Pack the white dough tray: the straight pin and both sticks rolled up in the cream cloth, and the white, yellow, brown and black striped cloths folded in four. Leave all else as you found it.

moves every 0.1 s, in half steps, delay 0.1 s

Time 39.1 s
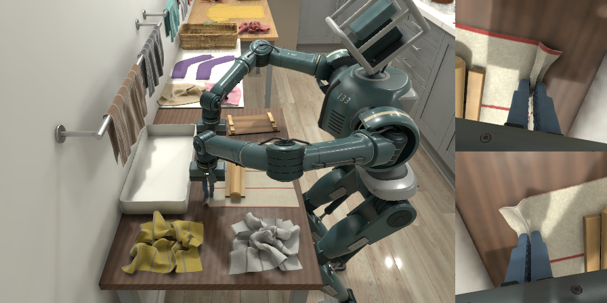C538 R485709517500600500600500500002e531631572 L485708455500600500400500500007e534630403

L502504500
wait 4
R504492499 L506494500
R510482499 L510484499500500500500
R514468499501500504500 L515470500501500504500
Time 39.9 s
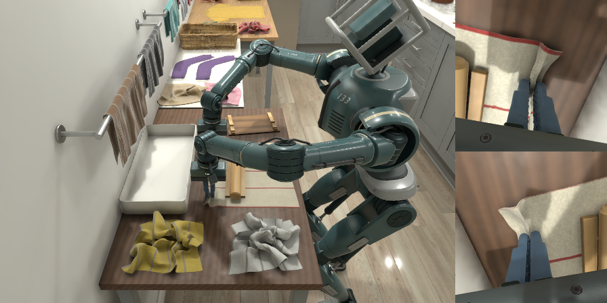C538 R485708517500600500600500500002e532630573 L486708455500600500400500500007e535629402

R516460500500500508500e512464515 L518462499500500508500
R518458499500500515500 L518460499500500515500
R520460499501500518500 L518462499501500518500
R525464500501500520500 L523466500501500520500
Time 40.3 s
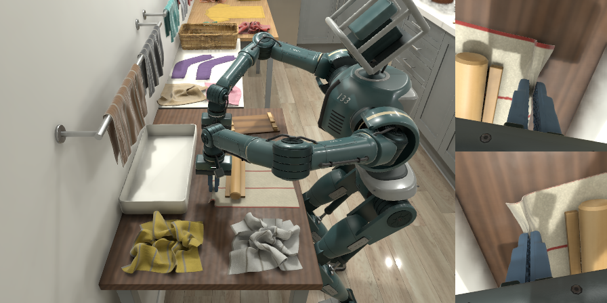C538 R489700517492600500600508500002e535622577 L489700455492600500400492500007e539623397

R529470499500500523500 L527472499500500523500e525466475
R533478500500500523500 L531478500500500523500
R537482499500500523500 L533482502500500523500
R537488499500500525500 L535488501500500525500
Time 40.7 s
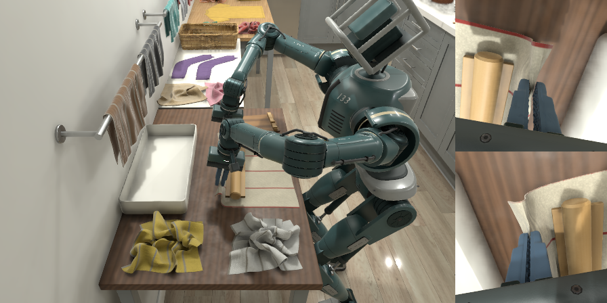C538 R496694517475597500597525500002e540616582 L495694455476597500403476500007e544617392

R537494501500500525500 L535494499500500525500
R539502500500500525500 L535502499500500525500
R539506498500502525500 L533506502500500525500
R533510500500502525500e500494494 L533508500500500523500
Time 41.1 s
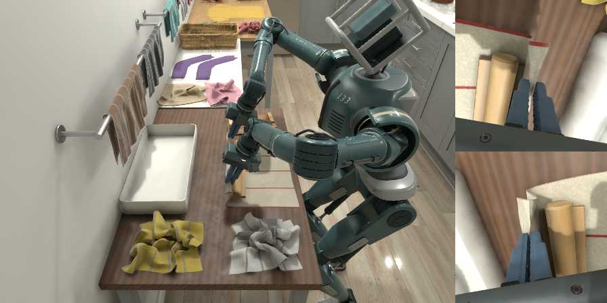C538 R505693517456590500590544500002e542613585 L504694455456590500410456500007e547616388

R527510499500500525500 L529510499500500523500
R518514499500500525500 L523514500500500525500
R514518499500500523500 L517514502500500523500e489514505
R508516500501500518500 L511512501501500518500e489512507
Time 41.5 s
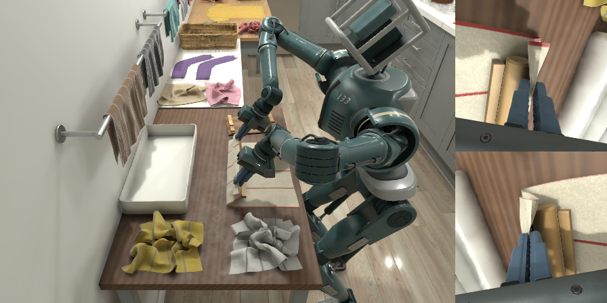C538 R509696517442581500581558500002e540615583 L509696455442582500418442500007e547619387

R504510499501500512500 L506510500501500512500e493510504
R502506500 L502506500500500506500
R500502500500500502500 L500502500
hold
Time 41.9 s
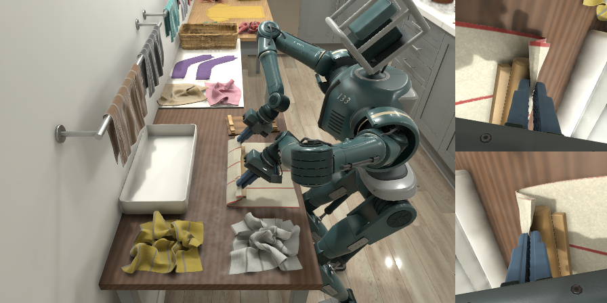C538 R510698517436577500577564500002e539616581 L510697455436577500423436500007e545620388

hold
hold
R500500500 L502500500
R502502500 L504502499
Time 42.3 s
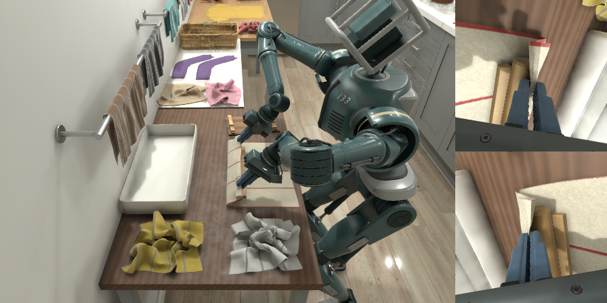C538 R510698517436577500577564500002e539616581 L510697455436577500423436500007e545620388

R506502500 L506502500
R506502500 L508502500
R504502501 L506502500
R504502499500500500528 L504502501500500500523
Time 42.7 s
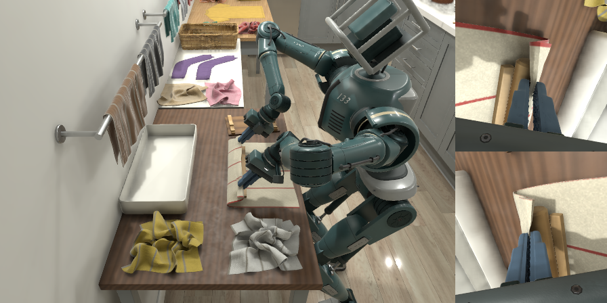C538 R511698517436577500577564500002e539617581 L511698455436577500423436500007e545621388

hold
hold
hold
hold
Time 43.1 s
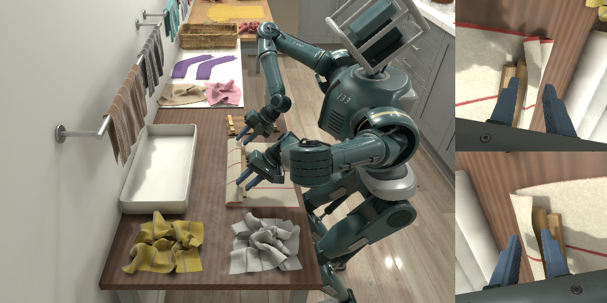C538 R511698517436577500577564500030e538617581 L511698455436577500423436500030e545621389

hold
hold
hold
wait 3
R498496507500500494500 L499496494500500494500
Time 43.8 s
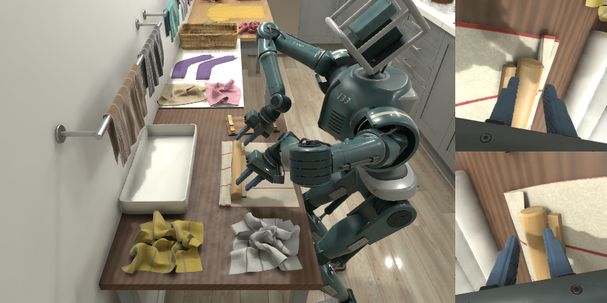C538 R511698517436577500577564500030e538617581 L511698455436577500423436500030e545621389

R497488511500500485500 L497488486500500485500
R494482516500500477500 L494484483500500477500
R490484519499500471504 L491484482501500471500
R486486520498500469500 L487486481500500467500
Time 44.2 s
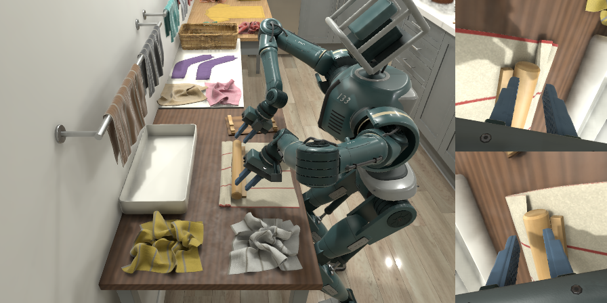C538 R510696519446584501584554500030e543613587 L511696452446584500416446500030e550617384

R485490516500500469500e517484516 L487490481500500467500
R485496516500500467500e510492508 L485496481500500467500
R485500516500500467500 L485500483500500469500
R483506515500500469500 L482504486500500469500e491496513
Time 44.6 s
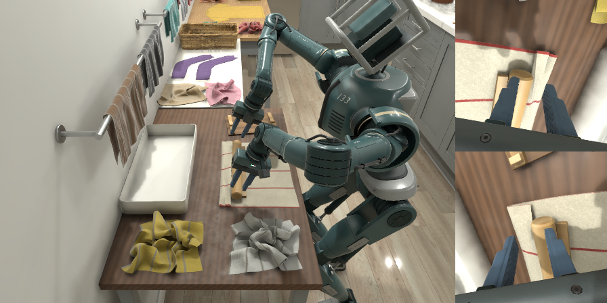C538 R507694523467595500595533500034e546612589 L507694448468595500405468500030e552616383

R481512513500500469500 L480510486498500469500e484502517
R479516514500500469500 L478518485498500469500e478514518
R478520512500500469500 L478522487500500469500
R482518509498500478500 L483518490500500475500
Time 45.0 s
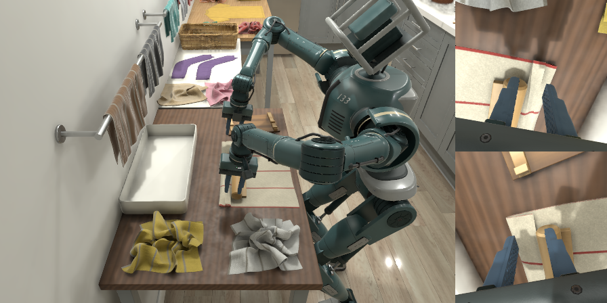C538 R503696526490599500599510500034e542616587 L503696445490600500400490500030e547618387

R489514505499500486500 L488514495500500484500
R495510503500500494500 L493510498
R498512500 L498510499
R498516500 L500514498
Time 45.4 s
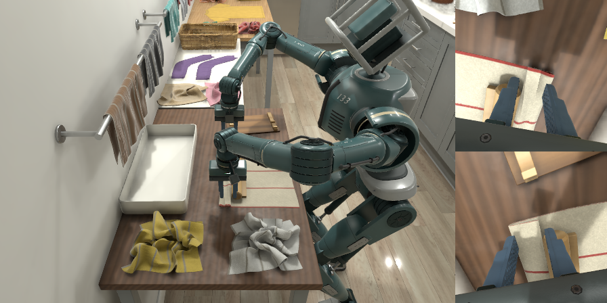C538 R501699527500600500600500500034e540619586 L500699444500600500400500500030e545620389

R500518500500500500500 L500516500
R500520500 L498518500
R500520500 L498518500
R500520500 L498518500
